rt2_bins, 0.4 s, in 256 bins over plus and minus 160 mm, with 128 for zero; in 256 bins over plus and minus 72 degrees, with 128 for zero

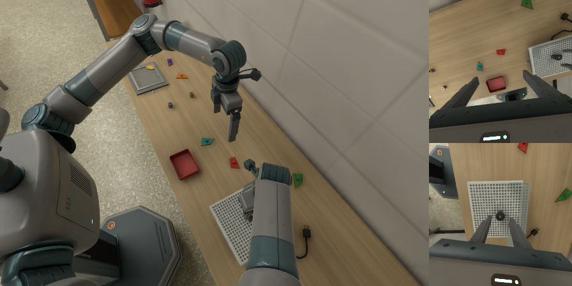R 613 -197 177, 0 0 -100, 100 -3 0, 51. L 614 93 309, 0 0 -100, 0 -100 0, 128. Base. Camera 407 -345 902, 20 52 -83, 94 -35 1

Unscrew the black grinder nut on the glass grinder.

0 128 129 102 128 128 128 154 128 128 128 128 128 128 0 128 128 128
